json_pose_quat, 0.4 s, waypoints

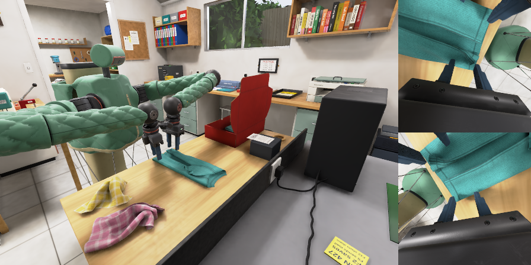R 526 -229 42, 3 8 -100, 85 -53 -2, 44. L 552 -123 40, -3 -8 -100, -97 25 1, 44. Base. Camera 1003 -838 468, -36 85 -39, 92 38 -2
{"right": {"position": [0.526, -0.229, 0.042], "rotation": [0.029, -0.874, -0.484, -0.032], "gripper": 0.044}, "left": {"position": [0.552, -0.123, 0.040], "rotation": [0.037, 0.612, -0.790, 0.021], "gripper": 0.044}, "base": [0.000, 0.000, 0.000]}

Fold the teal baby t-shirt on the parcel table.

{"right": {"position": [0.525, -0.225, 0.039], "rotation": [0.030, -0.873, -0.485, -0.032]}, "left": {"position": [0.551, -0.123, 0.038], "rotation": [0.036, 0.610, -0.791, 0.021]}}
